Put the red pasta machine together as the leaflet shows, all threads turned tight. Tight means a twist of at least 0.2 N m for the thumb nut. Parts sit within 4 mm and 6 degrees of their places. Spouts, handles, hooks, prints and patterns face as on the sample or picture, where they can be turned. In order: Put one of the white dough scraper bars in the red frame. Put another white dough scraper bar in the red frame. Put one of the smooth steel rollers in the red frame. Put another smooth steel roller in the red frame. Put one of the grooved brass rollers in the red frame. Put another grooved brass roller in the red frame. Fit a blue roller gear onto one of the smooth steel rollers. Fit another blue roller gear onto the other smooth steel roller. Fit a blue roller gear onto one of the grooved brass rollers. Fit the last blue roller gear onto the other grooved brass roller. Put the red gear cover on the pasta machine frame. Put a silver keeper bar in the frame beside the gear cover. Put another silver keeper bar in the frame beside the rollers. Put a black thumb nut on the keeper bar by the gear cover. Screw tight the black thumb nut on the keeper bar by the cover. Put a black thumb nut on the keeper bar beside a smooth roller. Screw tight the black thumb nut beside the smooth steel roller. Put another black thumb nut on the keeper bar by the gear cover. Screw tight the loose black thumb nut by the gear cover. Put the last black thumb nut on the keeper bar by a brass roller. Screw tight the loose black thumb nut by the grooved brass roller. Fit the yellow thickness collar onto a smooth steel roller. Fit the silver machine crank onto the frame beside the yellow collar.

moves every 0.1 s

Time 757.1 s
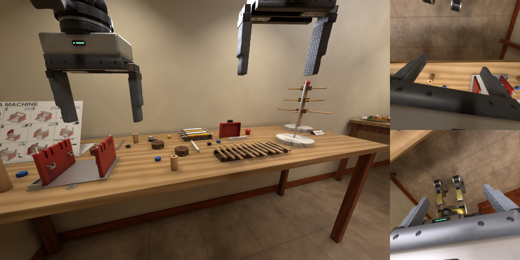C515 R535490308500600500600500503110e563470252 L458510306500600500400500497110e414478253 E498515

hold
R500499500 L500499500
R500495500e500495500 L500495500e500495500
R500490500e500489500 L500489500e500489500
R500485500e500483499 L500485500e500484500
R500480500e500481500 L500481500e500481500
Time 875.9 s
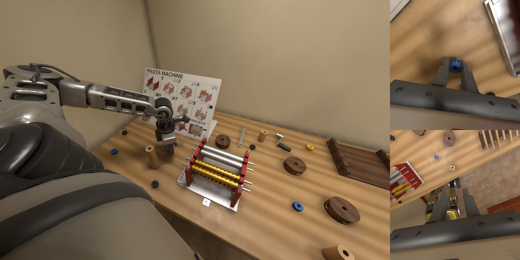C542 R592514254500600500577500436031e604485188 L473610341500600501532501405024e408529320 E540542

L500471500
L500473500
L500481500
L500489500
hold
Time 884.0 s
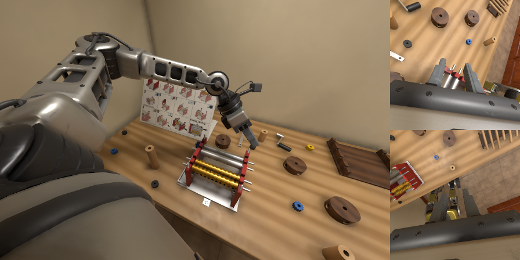C542 R592514254500600500577500436031e604485188 L549574318558577473484478404037e447516337 E540542

L539511473521519511503
L537516471519520512500e575481490
L535520469517522512500e576487482
L533524468516523513500e573496476
L531528467515523514505
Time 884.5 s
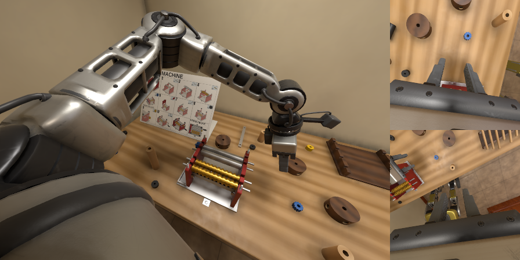C542 R592514254500600500577500436031e604485188 L568584303530594486449503414040e487509331 E540542

L530529466514523514500
L529529465512523515500
L525528469509520513500
L519528476506516510500
L511526486504510506500
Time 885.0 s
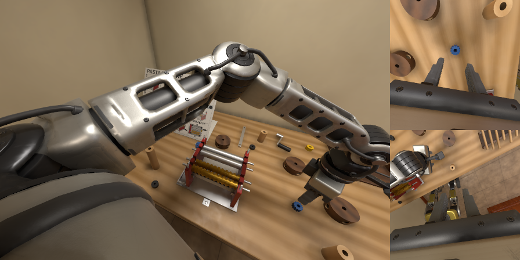C542 R592514254500600500577500436031e604485188 L582600287502600499419501441045e517520310 E540542

L505521495
L501513500
L500506500500500500500
hold
hold
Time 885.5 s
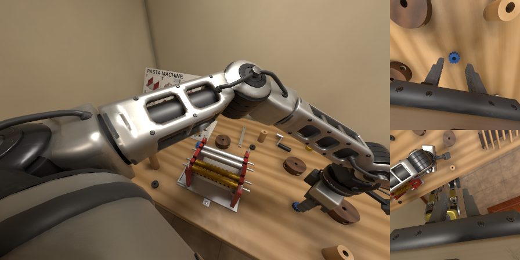C542 R592514254500600500577500436031e604485188 L584606285499600500417500444045e520525306 E540542

hold
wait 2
L500499501
hold
hold
L500501500
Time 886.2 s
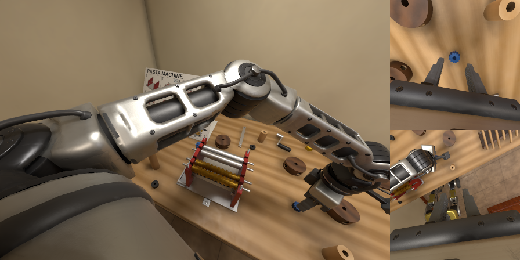C542 R592514254500600500577500436031e604486188 L584606285500600500417500444045e520525306 E540542

L500506500
L500513500
L500519500
L500522500
L500519500
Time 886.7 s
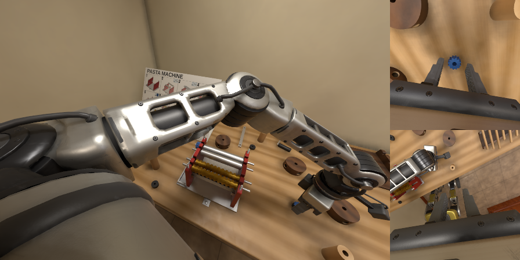C542 R592514254500600500577500436031e604485188 L584614285499600500417500444045e521529305 E540542

L500514500
L500507500
hold
hold
L500500500500500500460
